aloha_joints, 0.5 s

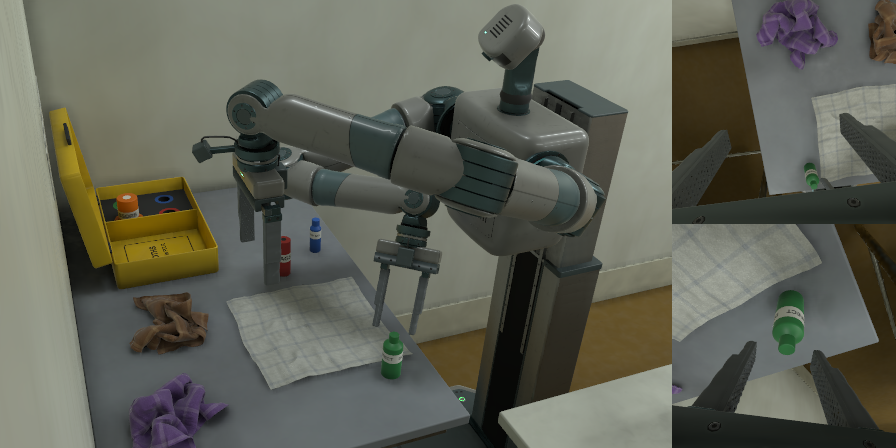R joints 79 1 -91 133 -129 92 -100, 377 157 124, 32 38 -87, -76 65 0, 64. L joints 120 29 -105 74 -65 97 -136, 678 214 385, 0 0 -100, 0 -100 0, 128. Torso joints 685. Base. Camera 973 1223 1045, -34 -80 -49, -93 37 4
[2.098, 0.506, -1.831, 1.297, -1.134, 1.701, -2.381, 1.00, 1.373, 0.011, -1.594, 2.328, -2.255, 1.613, -1.745, 0.50, 0.685, 0.000, 0.000, 0.000]

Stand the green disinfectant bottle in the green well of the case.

[2.099, 0.505, -1.831, 1.296, -1.134, 1.702, -2.381, 1.00, 1.274, 0.017, -1.713, 2.255, -2.410, 1.545, -1.779, 0.50, 0.684, 0.000, 0.000, 0.000]
